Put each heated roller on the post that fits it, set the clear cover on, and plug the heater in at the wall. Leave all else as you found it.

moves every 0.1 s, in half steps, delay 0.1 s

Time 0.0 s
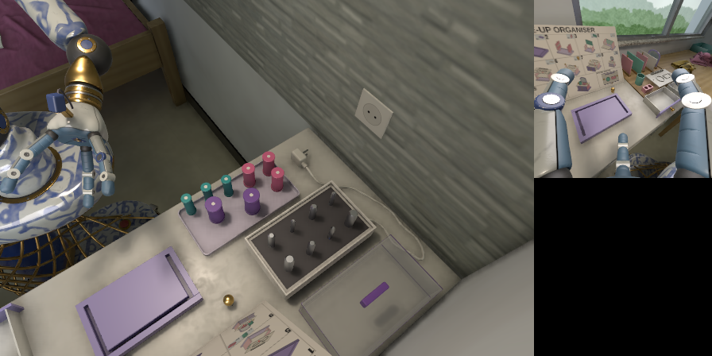C559 R419624319499529404408537512142t500418647i571541647m429541647e359576425

hold
B500503500
B501512500
B503523500
B504532500
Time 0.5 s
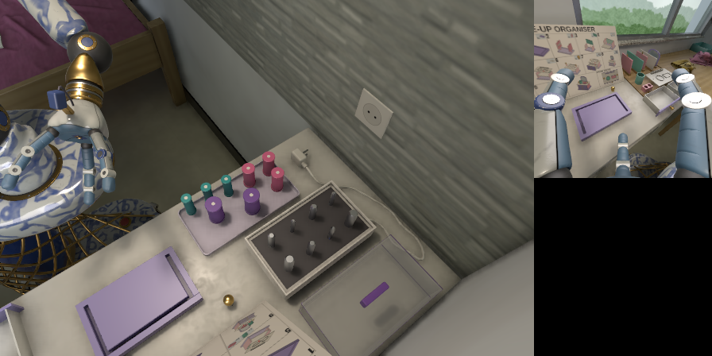C559 R419624324499529404408537512142t500418647i571541647m429541647e359576430

B504540500
B504544500
B504544500
B504540500
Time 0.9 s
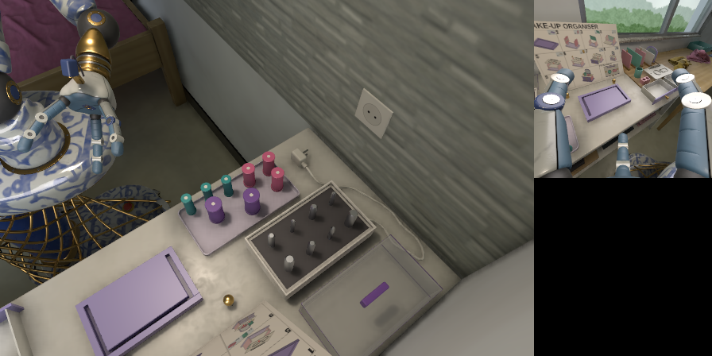C559 R418624341499529404408537512142t500418647i571541647m429541647e359576444

B504534500
B503526500
B501516500
hold
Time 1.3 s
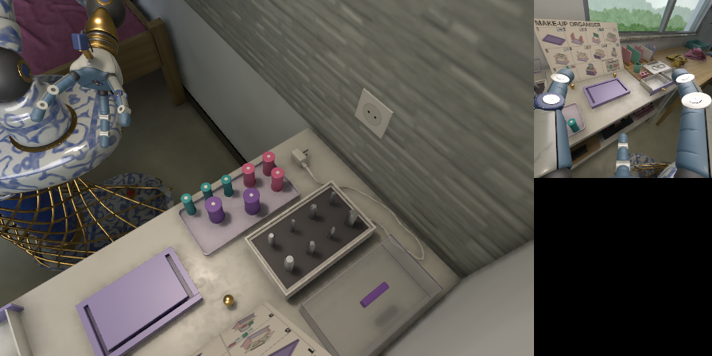C559 R418624355499529404408537512142t500418647i571541647m429541647e358576461

hold
hold
hold
hold
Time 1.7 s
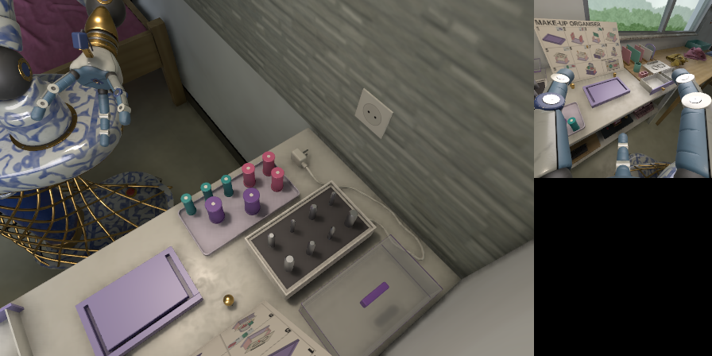C559 R418624355499529404408537512142t500418647i571541647m429541647e358576461

hold
R506502498505512487500t500504500i496498500m504498500
R509506496512526471500t500510500i492495500m508495500
R514510492515538459500t500511500i490494500m510494500
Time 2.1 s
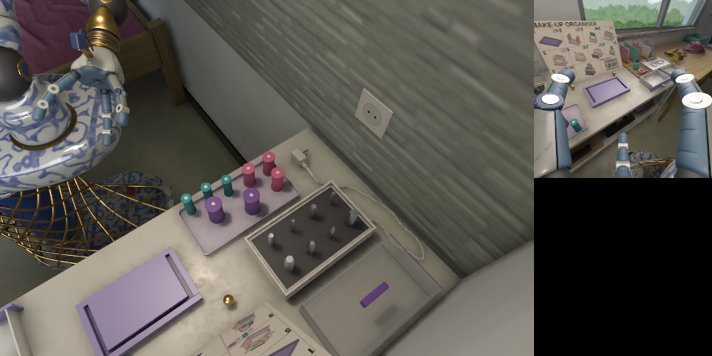C559 R419625354493534406414546523137t500423647i566538647m434538647e363575460

R513512490519548451500t500510500i491495500m509495500
R513514490520552448500t500507500i491495500m509495500e569488480
R513514490519552447500t500505500i491495500m509495500e564490477
R513514490517552447500t500505500i491495500m509495500e556488474
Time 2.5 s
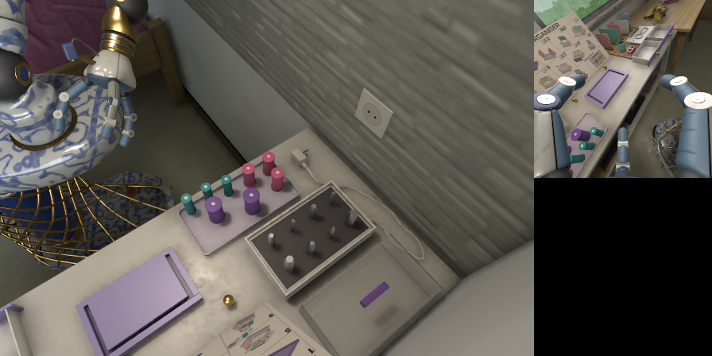C559 R421628353477549416445565553114t500434647i556532647m444532647e374573457

R512516488518554449500t500506500i491495500m509495500e554484469
R512516488518554449500t500507500i491495500m509495500e550486468
R511514491516556450500t500508500i490494500m510494500
R511514491515556453500t500508500i490494500m510494500
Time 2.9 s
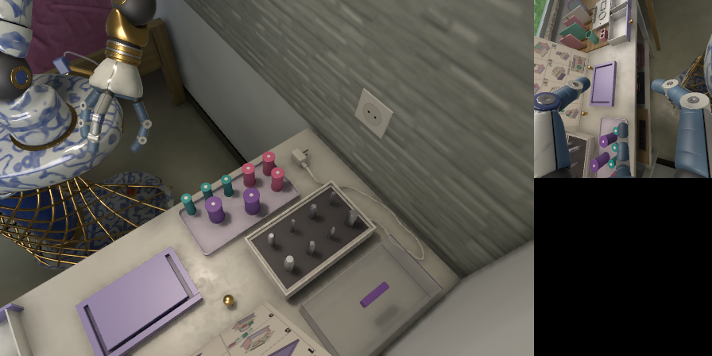C559 R423632351470569434500569573092t500442647i545526647m455526647e386571451

R512514488515556453500t500508500i490494500m510494500
R512514486513558453500t500508500i490494500m510494500
R512512488514560455500t500509500i489494500m511494500e535492466
R513512490515562457500t500512499i490494499m510494499
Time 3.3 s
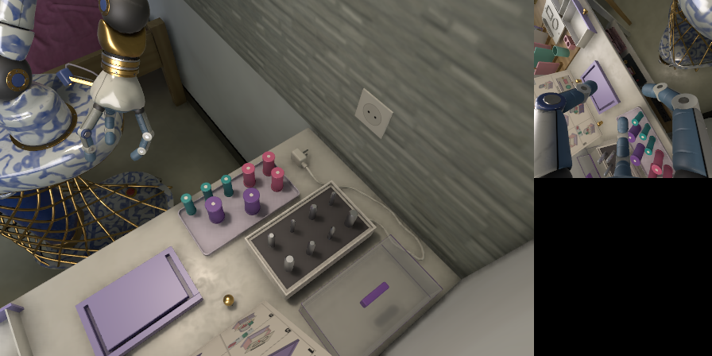C559 R426635349473585455554552566066t500452647i533519647m467519647e394568443

R514512488513562460500t500512499i495497499m505497499
R514512486514562462500t500512500i497498500m504498500
R512512488515564463500t500502500i498499500m502499500e524490464
R513512490517566463500t500509497i485491494m515491494e525494466
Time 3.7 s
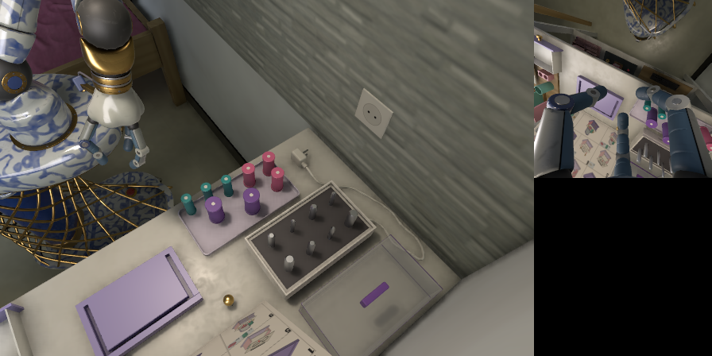C559 R430639347486596478594520529045t500467647i525514647m475514647e403565433

R515514489518564464500t500502500i499500500m501500500
R517514489518566466500t500503501m497502501
R518512490519566468500t500500501i505503502m495503502
R516512491520566470500t500512496i486491493m514492493e517496469
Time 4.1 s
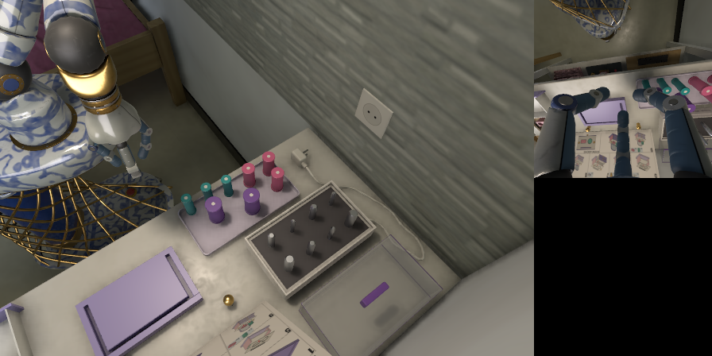C559 R433642346501600492599497487038t500470646i522513646m478513646e406564427

R516512491523568473500t500502500i502501500m498501500e520500470
R520514491524568475500i505503502m495503502e515498470
R520512491524566475500e511496469
R518512492527566476500e510496472
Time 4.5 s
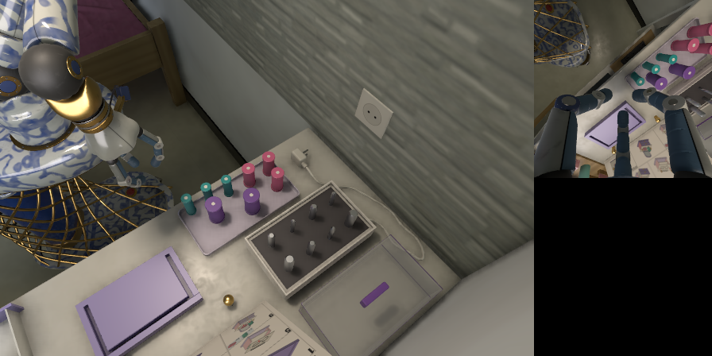C559 R438645344521598503577485438036t500473646i522513646m478513646e410564421

R518512492529566477500e511498474
R518512492530566479500
R519512494531564481500
R521512493533566480500
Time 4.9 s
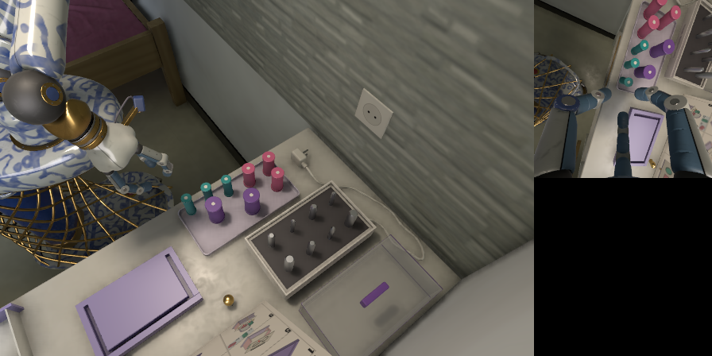C559 R443647342542590509529496404039t500472646i524514647m476514647e412563413

R521512493534566482500e508500482
R519512494536564483500e510502483
R517512493536562483500e506500484
R513508495530548488500e502500488
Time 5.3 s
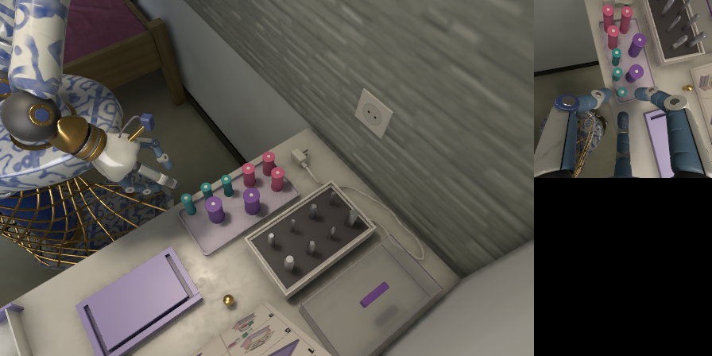C559 R448650341558581507481522404039t500472646i524514647m476514647e414563409

R510506498520532491500e501500493
R506506498509518496500
R499506498
R500504500500500500500
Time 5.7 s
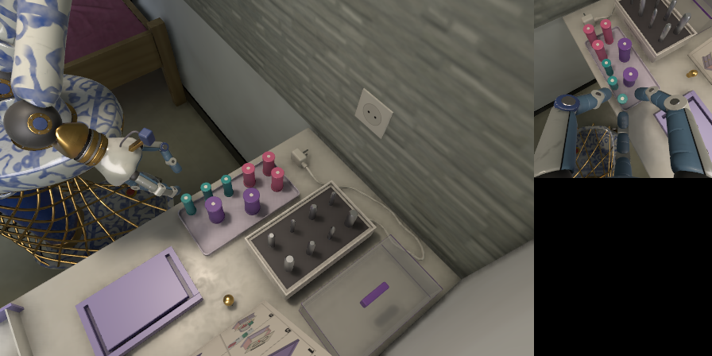C559 R450651340562578505468531411039t500472646i524514647m476514647e414563409

hold
hold
hold
R501518502500502500500
R502538504500504500500
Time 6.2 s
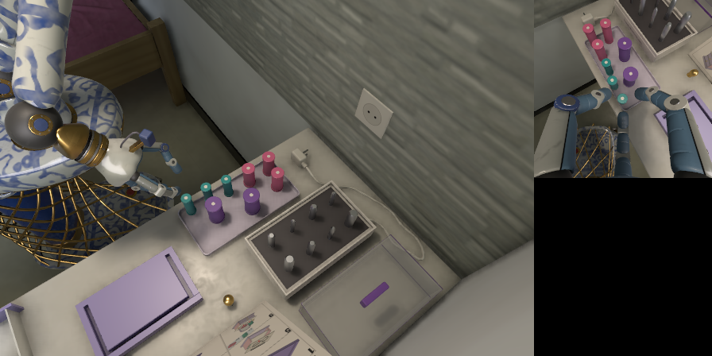C559 R450652340563578505468531411039t500472646i524514647m476514647e415564408

R504554505500506500500
R502562504500508500500e536532492
R501560502500506500500
R501554502t500502500i497498500m502498500
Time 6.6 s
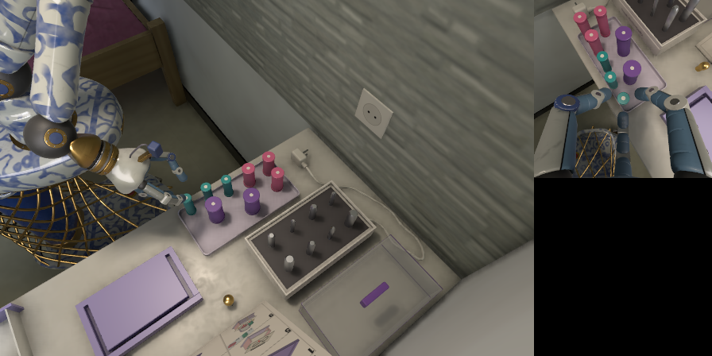C559 R451664341563578502464532412039t500472646i524514647m476514647e422570405

R498546501t500505500i496497500m504497500
R498534501i495497500
R500518500t500504500i495497500m504498500
Ri498499500
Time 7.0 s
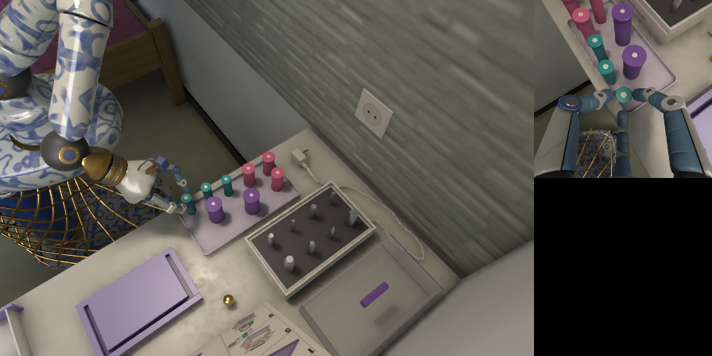C559 R451673341563578502463531412030t500477646i520511647m480511647e426574402

R500500500t500503499i495497498m505497498
Rt500502500i498499500m502499500
Ri497498499m502499499
Rt500503499i496497498m503498499
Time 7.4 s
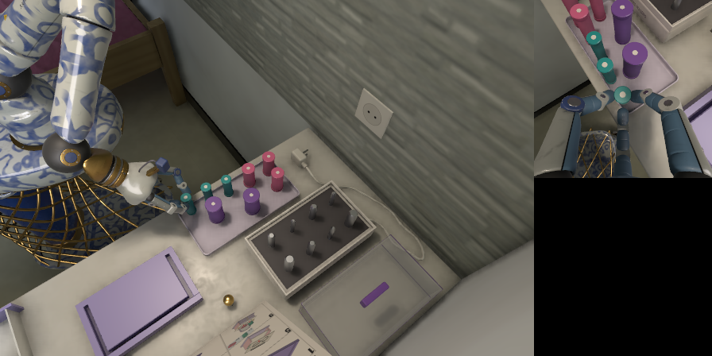C559 R451673341563578502463531412024t500479646i517510647m483510646e426575402

Rt500502499i496498498m502499499
Rt500503499i496498499m503499500
R500496500i497497499m502499500
R502474499
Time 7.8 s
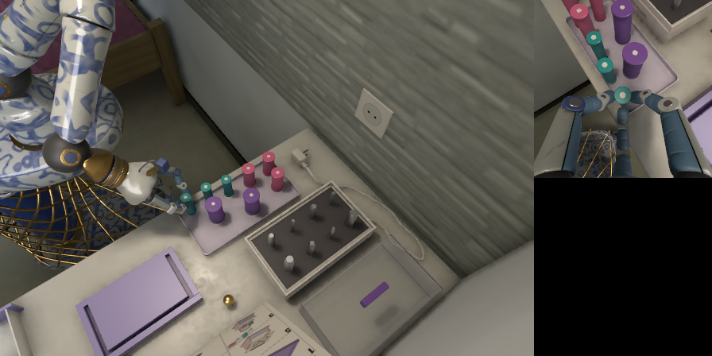C559 R451673341563578502463531412021t500480646i516510646m485508645e426574402

R504450498500502500500t500503499e471470523
R512426497500504500500e458460535
R526412495500504500500e451460538
R546414490500508500500e460472539
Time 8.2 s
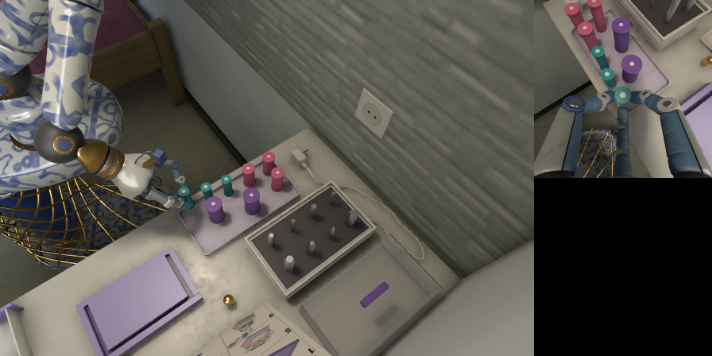C559 R452663341563578501462531413019t500480646i515510646m487508645e420569407

R566426486500512500500i497495499e477492533
R584448482499516498500t500504499i496495498m502499499e502510525
R595468478499518498500t500505499i496494498e520524516
R601486477499520498500t500506498i495494497m503498499e532534508
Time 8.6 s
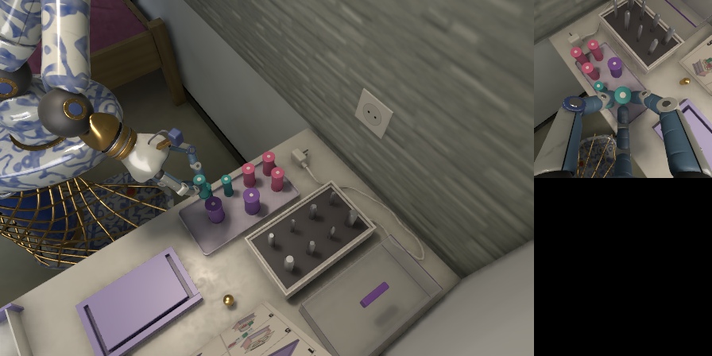C559 R468647337562578494453531417018t500481646i515510646m488507645e417568415

R603496476499522498500t500504498i497495498m501499500e538540502
R603500476499522498500t500503499i498495499m499501501e540544498
R601504477499520498500t500502499i499496499m497502501e543550493
R601504477499520498500i499497499e542552487
